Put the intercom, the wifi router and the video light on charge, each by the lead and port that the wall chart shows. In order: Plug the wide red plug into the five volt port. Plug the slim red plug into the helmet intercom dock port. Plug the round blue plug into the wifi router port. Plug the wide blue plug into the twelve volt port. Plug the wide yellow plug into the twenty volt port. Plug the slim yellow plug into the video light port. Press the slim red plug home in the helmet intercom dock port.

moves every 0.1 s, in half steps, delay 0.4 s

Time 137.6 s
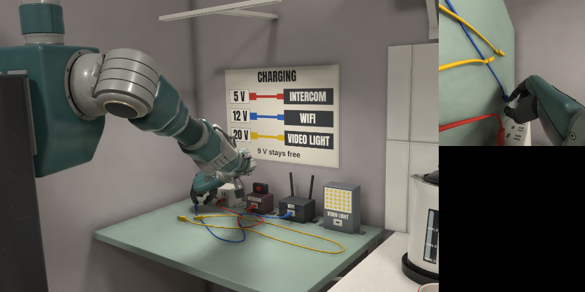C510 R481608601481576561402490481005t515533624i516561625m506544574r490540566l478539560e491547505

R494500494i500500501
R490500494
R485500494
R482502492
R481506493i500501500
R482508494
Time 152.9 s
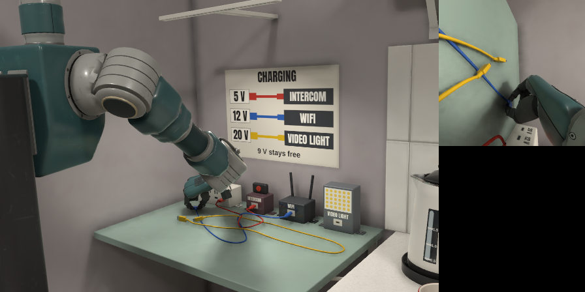C510 R476611598493581558400497492003t514534624i516560625m507544565r490541558l478541553e496556496

R498486515509560496500t504515495m500501499
R499488513513554498500t503518493i503483493
R498490511513546501500t503521492i503480491
R498490508513540501500t503524491i503477490
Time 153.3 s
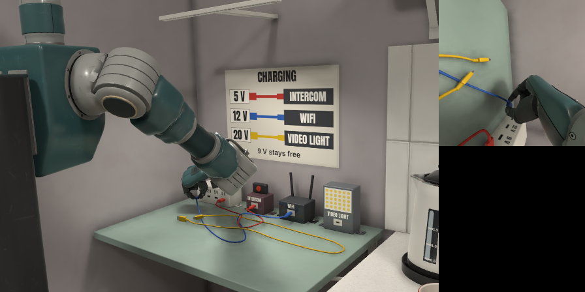C510 R477603600511580558401502515003t513534624i516560625m507544563r490543557l478542551e502557490

R499492506512532500500t504526489i503475488
R500496504509524501500t506529487i502472486
Rt507526489i504476489
R500500500503506499500t506518494i503483494r500501499l500500499
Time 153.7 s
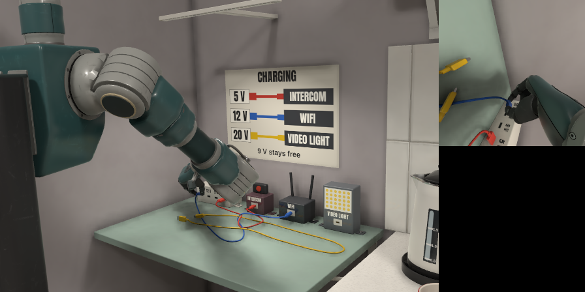C510 R478600603534576556414501551003t514534624i518559625m507545562r490543556l478542551e501561487

Rt505513496i501488496
hold
R497498498
Rt502513496
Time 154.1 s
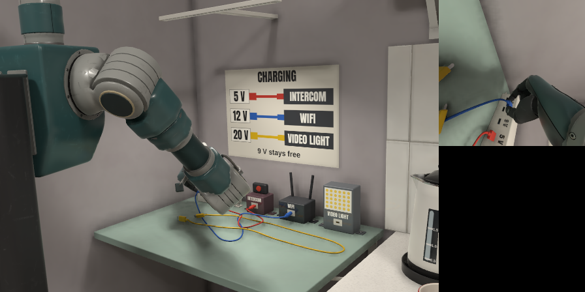C510 R479599604542573554423497564002t513535624i516559625m507545562r490543556l478542551e496565485

hold
hold
hold
hold
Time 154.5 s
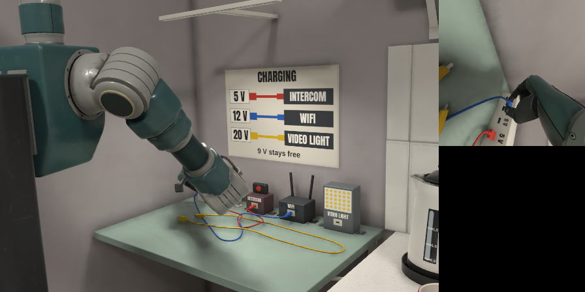C510 R479599604543572554424497565004t516534624i516560625m507545562r490544556l478542550e496566485

Rt500513496
hold
hold
hold
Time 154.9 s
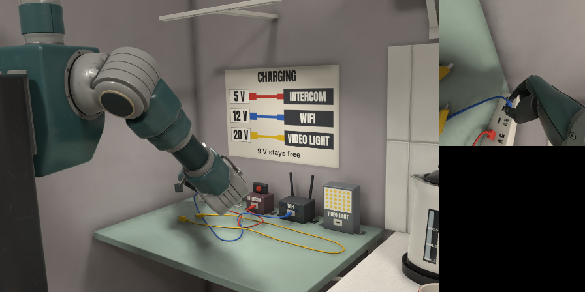C510 R479599604543572554424497565004t516534624i516560625m507545562r490544556l478542550e496566485

hold
hold
R498518508492496498500
R500536516484492495500
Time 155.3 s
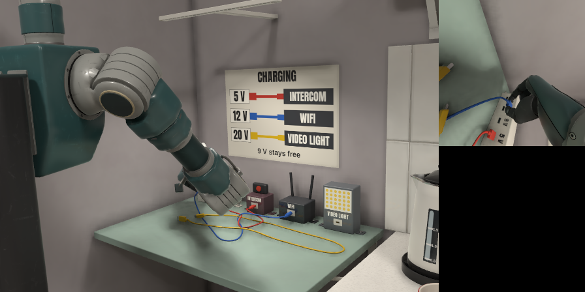C510 R479599604543572554424497565004t514534624i516560625m507545562r490544556l478542550e496566485

R504538521484492495500
R506526517490496497500t503517494i503484494
Rt503520493i504481493
R499500502t502513496i502487496
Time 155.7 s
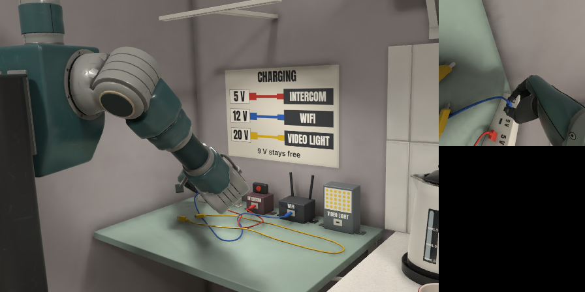C510 R479601605543574552423500564004t514534624i516560625m507545562r490544556l478542550e496565486

hold
Ri500487495
R497500498
hold
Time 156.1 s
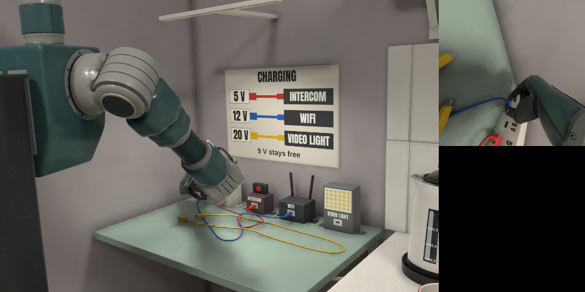C510 R480606608543576549421505562003t514534624i518559625m507545562r490544556l478542550e494561492

hold
R498500496
hold
hold
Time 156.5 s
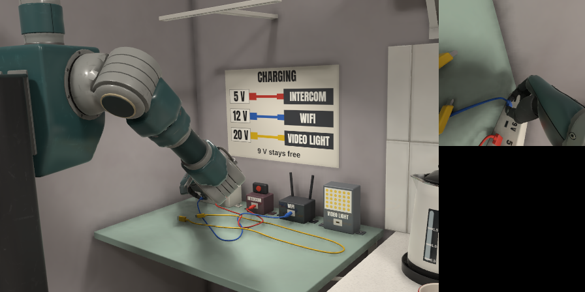C510 R480606608543576549421505562003t514534624i516560625m507545562r490544556l478542550e494561492

hold
R501498503504506505500
R501498505509510508500
R501498505508510507500
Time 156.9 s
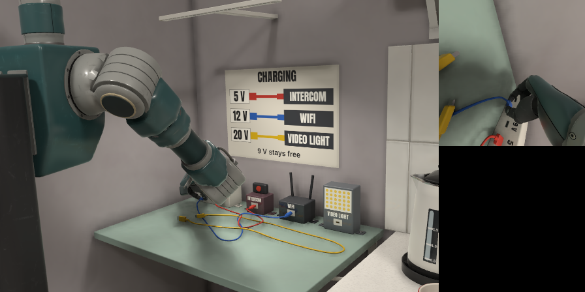C510 R480607608543576549421505562003t514534624i516560625m507545562r490544556l478542550e494562491

R501498503
R501498503
R501500503
R501498503
Rt502515495i502486495
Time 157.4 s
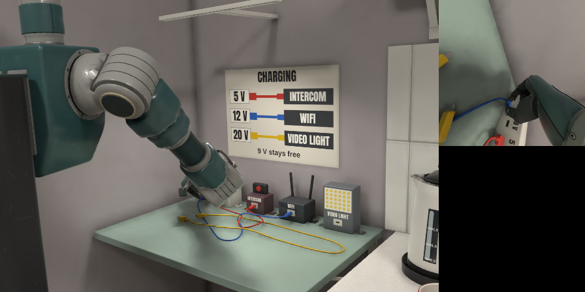C510 R481607609543576550425499566003t514534624i516560625m507545562r490544556l478542550e493563490

Rt502518493i503483493
Rt503521492i504480492
Rt503524491i504477490
Rt503526489i504475488
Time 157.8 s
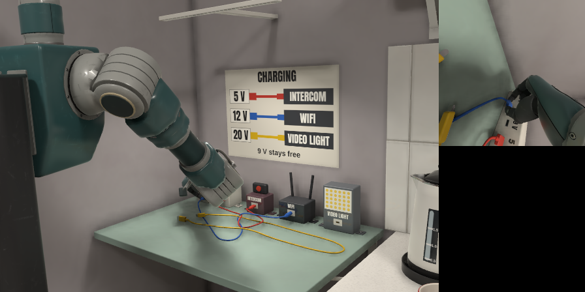C510 R481607609543576550425499566004t514534624i516559625m507545562r490544556l478542550e493563491

R499498502t504529487i502472486
hold
R502498504
hold
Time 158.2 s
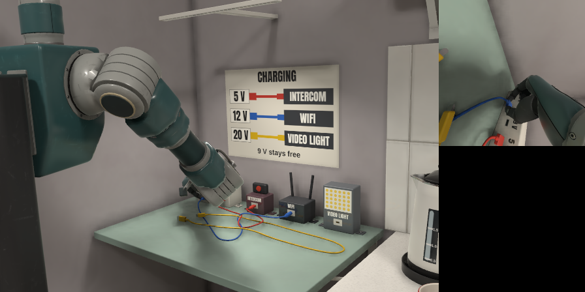C510 R482606609543576550425499566003t514535624i519559625m507545562r490544556l478542550e493563491

R502500504
R502498504
R502498504
hold
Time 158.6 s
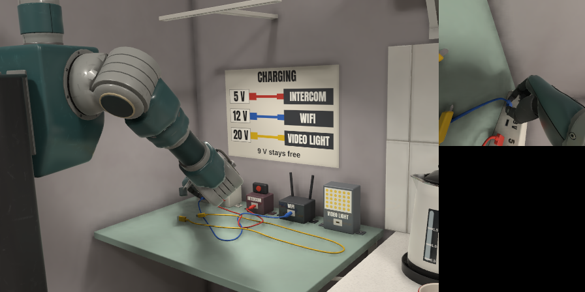C510 R482606609543576549425499566002t513535624i516559625m507545562r490544556l478542550e493562491

hold
hold
R504498505
R505498507
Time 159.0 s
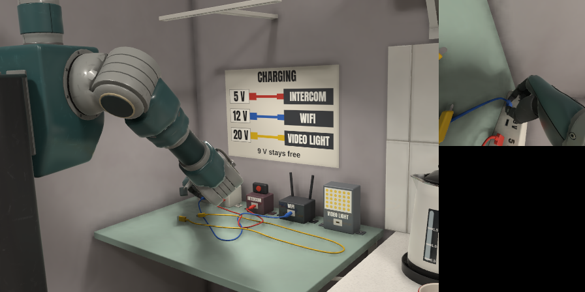C510 R482606610542576549425499566002t514535624i516559625m507545562r490544556l478542550e493562491

R507498509
R508498510
hold
hold
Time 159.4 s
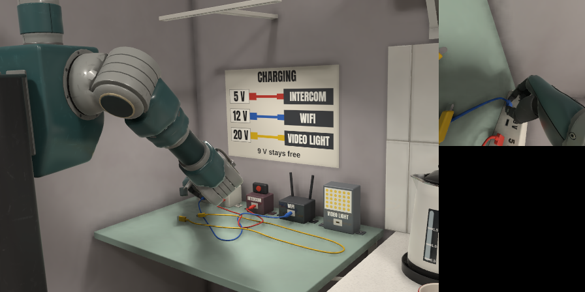C510 R482607610542576549425499566002t514535624i516559625m507545562r490544556l478542550e493562492

hold
R510498506
R513498510
R516498512
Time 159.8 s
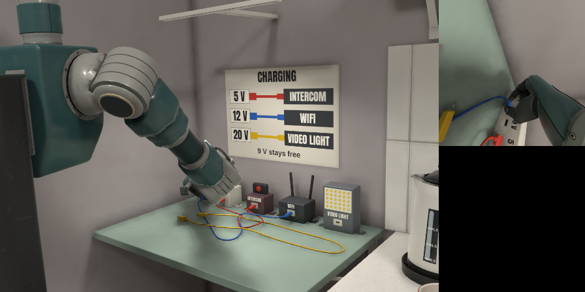C510 R482606611542576550425499566003t516535624i516559625m507545562r490544556l478542550e493561492

R518498513
Rt499528487
R512500507
R512500507
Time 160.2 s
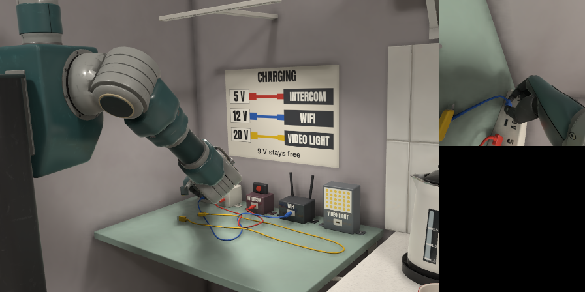C510 R482606611542576549425499566002t517535624i516559625m507545562r490544556l478542550e493561493

hold
hold
R508500502
R503500499
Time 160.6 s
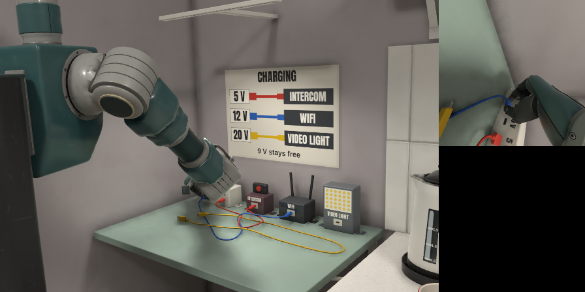C510 R483606612542576549425499566002t518535624i516559625m507545562r490544556l478542550e493560494

R499500495
R495500493t499528488
R495500493
hold
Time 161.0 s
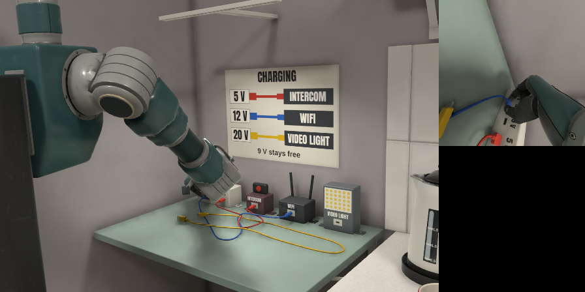C510 R483606611542576550425499566002t517535624i516559625m507545562r490544556l478542550e493560494

Rt501521492i504478491
Rt501522491i504477490
Rt501521492i504478491
Rt500512496i503486495
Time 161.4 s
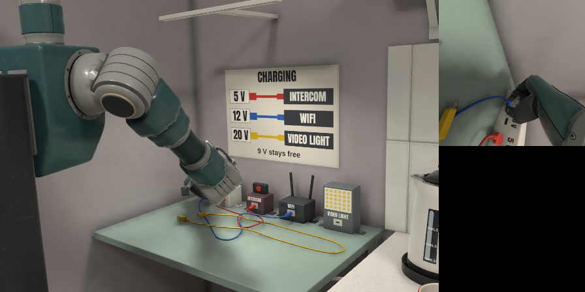C510 R483606611543576550425499566002t514535624i516559625m507545562r490544556l478542550e493562492

Rt500509497i502490496
Rt500503499i500496499
Rt500500499i499500500
Rt500499500i499501500
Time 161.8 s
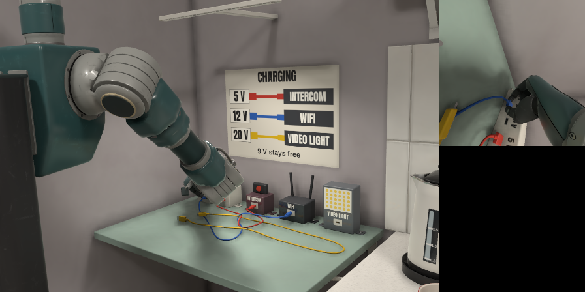C510 R483606611543576550425499566003t514535624i516560625m507545562r490544556l478542550e493562492

Rt500499500i500501500
Rt500498500i500501499
Rt501495500i500505499m500500502r500499501l500499501
Rt501495501i500505500m500497504r500499502l501497503
Rt501496501m500499505r500498506l501499504
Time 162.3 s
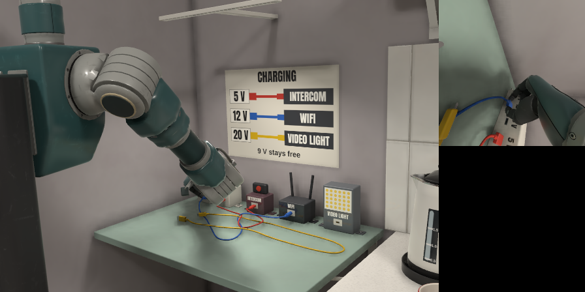C510 R483606611543576550425499566006t513533624i515562626m507545562r490544556l478542550e493562492

Rm499499507r500499504l500500505
Rt501499500m499500506r500499506l501499505
Rm500500505r500499505l500500503
Rr500499503l500500502
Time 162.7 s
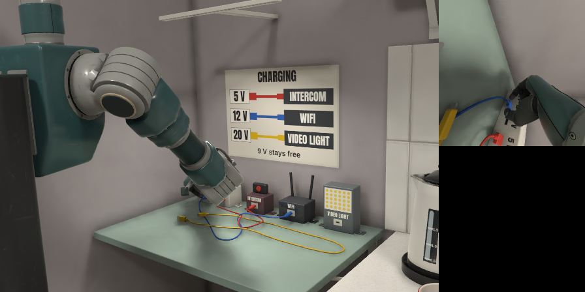C510 R483606611543576550425499566012t514528624i515567625m507543565r490542557l478540552e493562492

Rm500500502r500500502l500500502
R497494498r500500501
R491480492
R486466485
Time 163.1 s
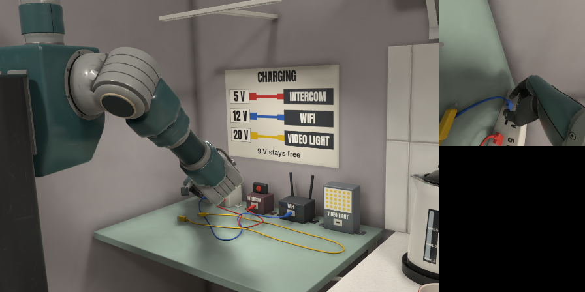C510 R483606611543576550425499566014t515526624i515568625m507543573r490540565l478540558e493562492

R477456475
R473456468
R473462468
R477474472
R486484485
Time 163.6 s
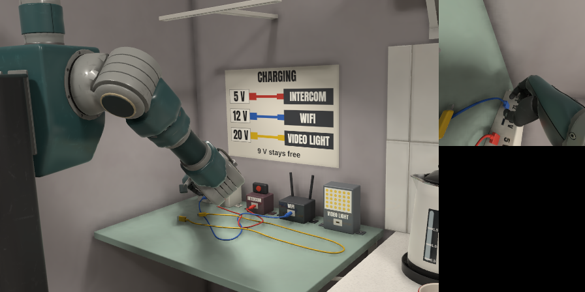C510 R481603609543576550425499566014t515526624i515568625m506543574r490540566l478539559e494562491

hold
hold
hold
hold
